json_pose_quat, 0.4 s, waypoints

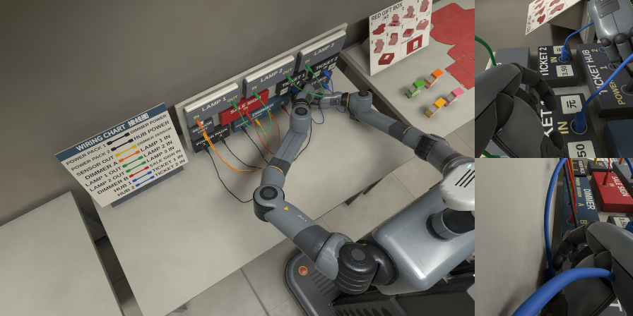R 726 -268 10, 84 6 -55, 9 97 24, 10, tips 17 28 108, 26 65 109, 6 44 74, -13 40 66. L 718 -126 188, 83 -8 -55, -5 97 -22, 15, tips 18 -25 108, 26 -68 109, 6 -44 75, -13 -40 67. Base. Camera 156 520 1279, 36 -23 -90, -54 -84 0
{"right": {"position": [0.726, -0.268, 0.010], "rotation": [0.469, 0.099, 0.874, 0.085], "gripper": 0.010, "thumb": [0.017, 0.028, 0.108], "index": [0.026, 0.065, 0.109], "middle": [0.006, 0.044, 0.074], "ring": [-0.013, 0.040, 0.066]}, "left": {"position": [0.718, -0.126, 0.188], "rotation": [0.467, -0.074, 0.877, -0.085], "gripper": 0.015, "thumb": [0.018, -0.025, 0.108], "index": [0.026, -0.068, 0.109], "middle": [0.006, -0.044, 0.075], "ring": [-0.013, -0.040, 0.067]}, "base": [0.000, 0.000, 0.000]}

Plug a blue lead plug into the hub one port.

{"right": {"position": [0.723, -0.267, 0.010], "rotation": [0.471, 0.100, 0.873, 0.086], "gripper": 0.002, "thumb": [0.017, 0.033, 0.108], "index": [0.025, 0.058, 0.109], "middle": [0.006, 0.044, 0.075], "ring": [-0.013, 0.040, 0.067]}}
